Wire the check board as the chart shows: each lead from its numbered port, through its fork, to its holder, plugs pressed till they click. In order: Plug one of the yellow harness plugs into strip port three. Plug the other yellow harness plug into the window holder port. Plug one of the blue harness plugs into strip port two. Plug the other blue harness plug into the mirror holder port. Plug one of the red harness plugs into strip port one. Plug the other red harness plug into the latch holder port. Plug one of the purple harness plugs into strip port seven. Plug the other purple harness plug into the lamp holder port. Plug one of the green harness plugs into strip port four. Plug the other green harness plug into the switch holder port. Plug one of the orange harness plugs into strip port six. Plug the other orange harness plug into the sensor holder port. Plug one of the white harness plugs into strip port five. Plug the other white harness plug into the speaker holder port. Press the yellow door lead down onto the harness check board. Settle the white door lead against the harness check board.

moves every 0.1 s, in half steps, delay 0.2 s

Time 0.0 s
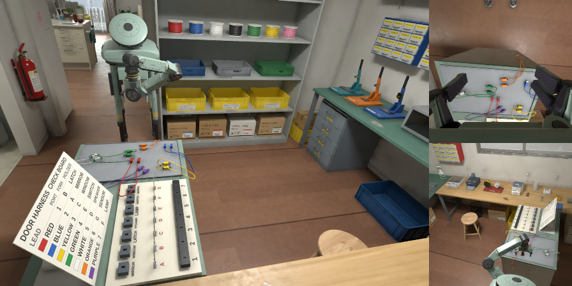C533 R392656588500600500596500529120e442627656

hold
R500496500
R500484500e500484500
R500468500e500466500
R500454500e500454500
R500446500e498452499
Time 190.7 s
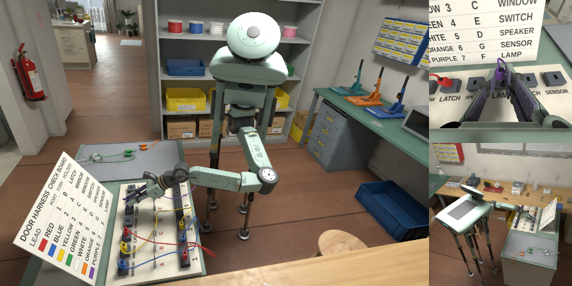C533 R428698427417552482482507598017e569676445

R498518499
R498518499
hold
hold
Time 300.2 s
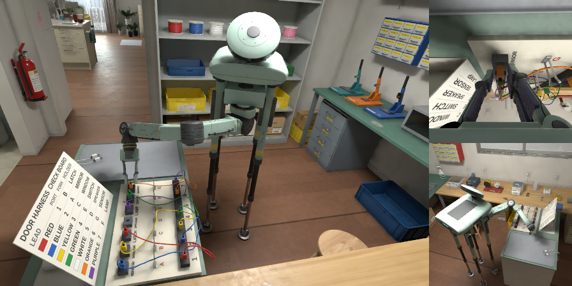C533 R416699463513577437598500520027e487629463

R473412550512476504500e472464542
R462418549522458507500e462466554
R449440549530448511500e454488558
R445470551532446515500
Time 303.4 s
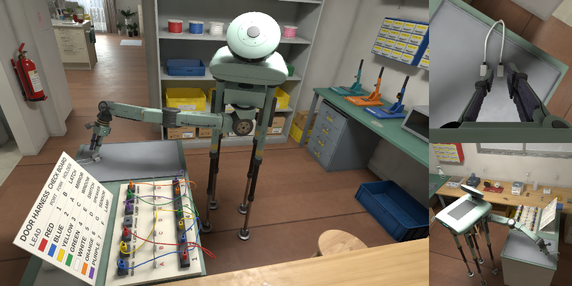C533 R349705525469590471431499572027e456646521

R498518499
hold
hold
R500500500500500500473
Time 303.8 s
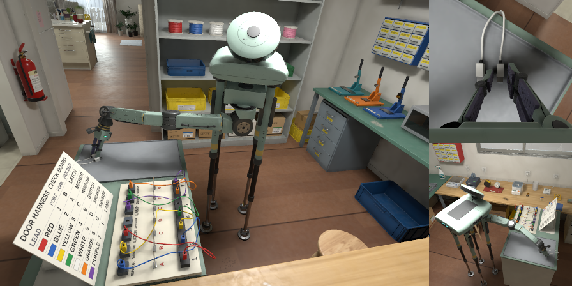C533 R349709525469590470431500572027e456648522

hold
hold
hold
hold
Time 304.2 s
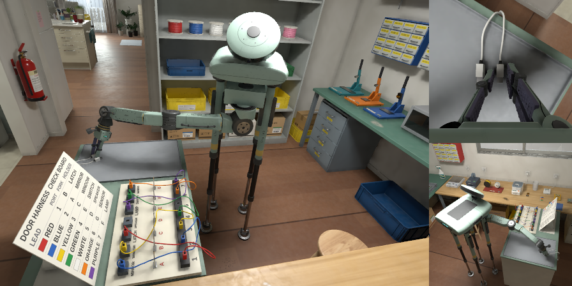C533 R349710525469590471431500572018e456648522

hold
hold
hold
hold
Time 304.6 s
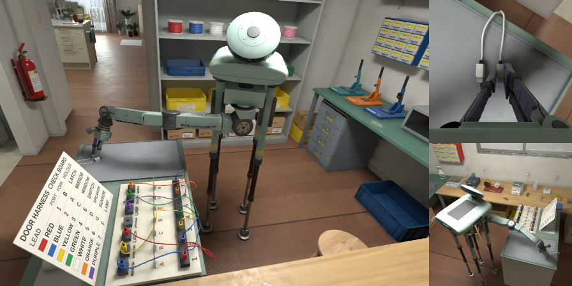C533 R349710525469590470431500572013e456648522

hold
R500482500
R502462501
R507430501500502500500
R514408501
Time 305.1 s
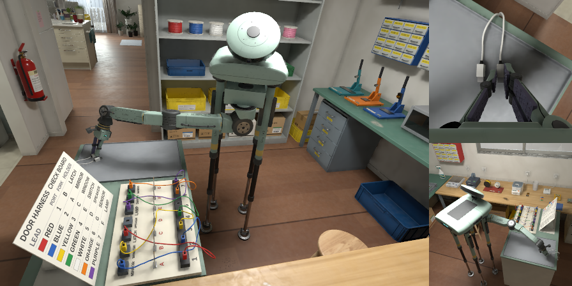C533 R349706525469590470431500572013e456646521

R527388501501504498500
R542388505501504498500
R563416507501506498500
R582450509500508497500
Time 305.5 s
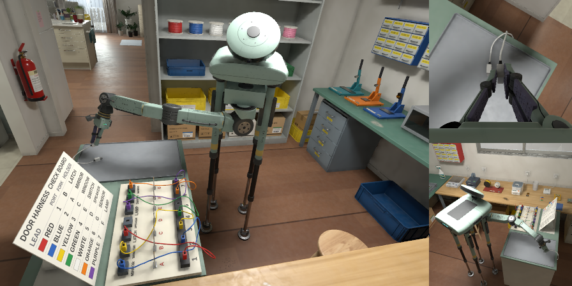C533 R354685526468590471433500574013e459633511

R601480508500512497500
R615502512501512498500
R624518514501512498500
R627522514501512496500
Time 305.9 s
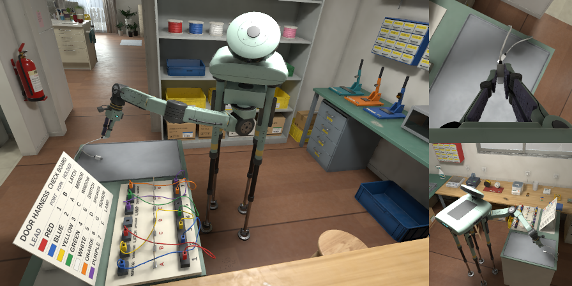C533 R375678528465590474439500579013e469622490

R627524514501514496500e547508425
R626524515501514496500e546518429
R623536513502512497500
R613552513500510497500
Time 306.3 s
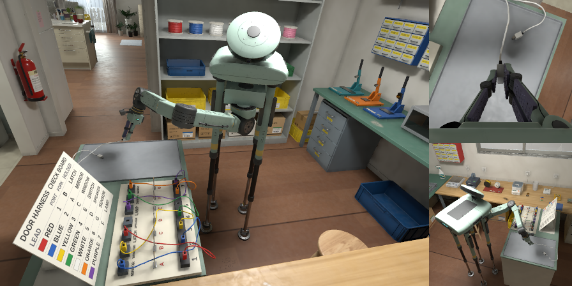C533 R401683530463590477447500585013e480621474

R590572512500510497500
R557584509
R529580505
R513562503501502498500
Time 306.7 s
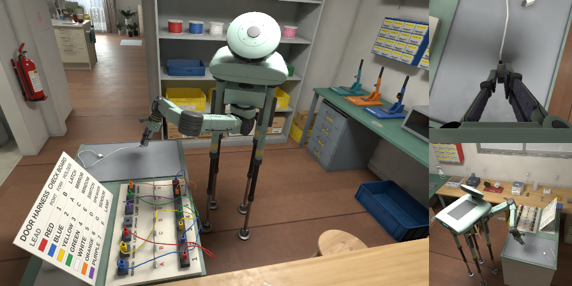C533 R420697532462590479453501588013e485624467

R506546502
R503534500
R500526500500500500521
hold
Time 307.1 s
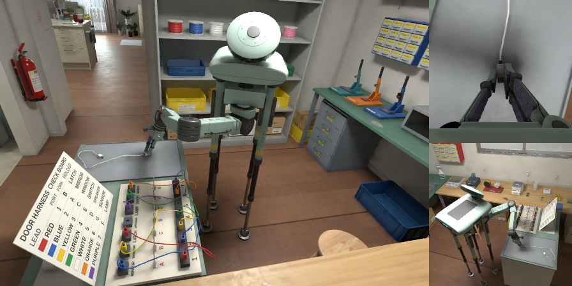C533 R422707533463591480454501589013e483630466

R500502500
hold
hold
hold
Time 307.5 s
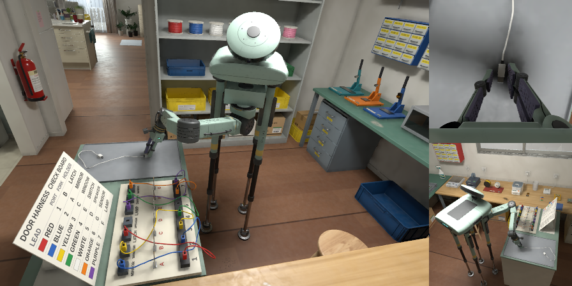C533 R422709533463591480454501589034e483631466

hold
hold
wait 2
R498496499505500494500
R494494498511500483500
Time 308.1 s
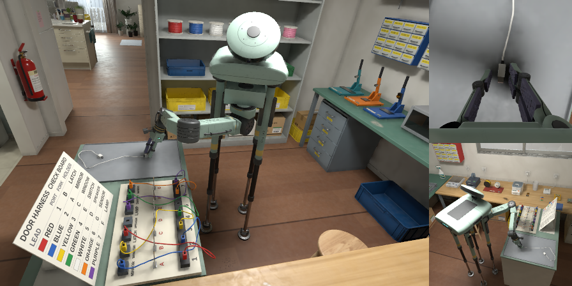C533 R422709532463591480454501589034e483631466

R491490495516500470500
R489484494521500458500
R488480493526500451500
R485478493529500447500
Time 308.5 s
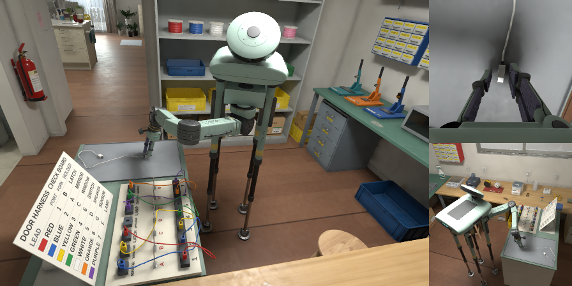C533 R420707532482598490454501589034e483633465

R485478493531500445500
R485476493529500444497
R487476494527500447500
R489480494524500453500
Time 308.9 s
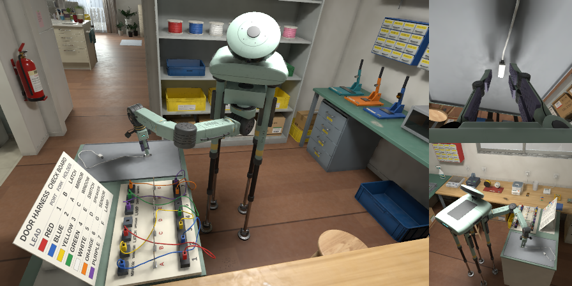C533 R417702530521597511454500589033e477640471

R491486495519500464500
R492490497511500476500e476498537
R497496498504500488500
hold
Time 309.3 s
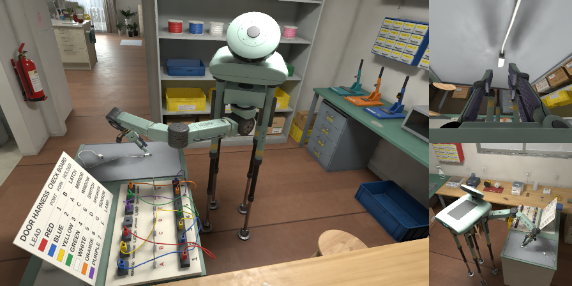C533 R415698529547585525454500589031e470644480

R500500500500500500500
R500500500
R500502500
R500516503500506500500
R499530504500512500500
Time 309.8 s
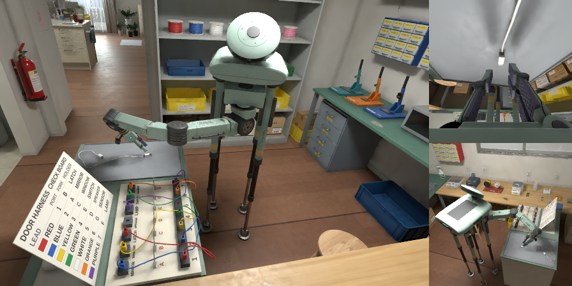C533 R415698529548584525454500589031e469643481

R499538504500512500500
R499540502
R499536502500502500500
R500530500
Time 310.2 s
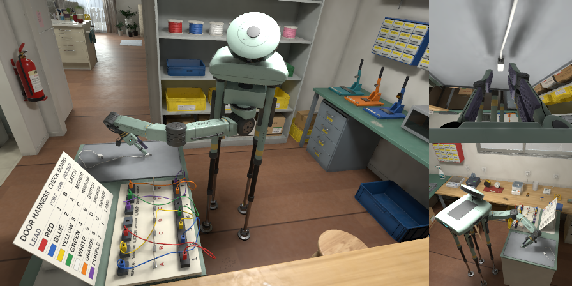C533 R415705530550584522460500592031e468647483

R500518500
hold
hold
R500500500500500500469
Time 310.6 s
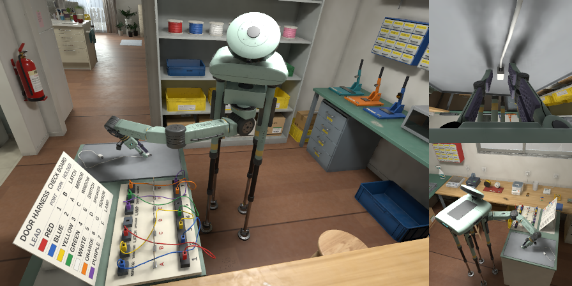C533 R415709530550584522460500592031e467649483

hold
hold
hold
hold
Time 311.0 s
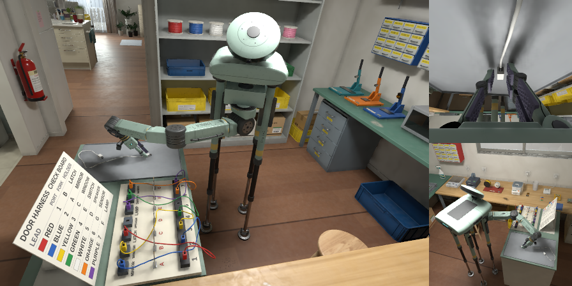C533 R415709530550584522460500592017e467649483

hold
hold
hold
hold
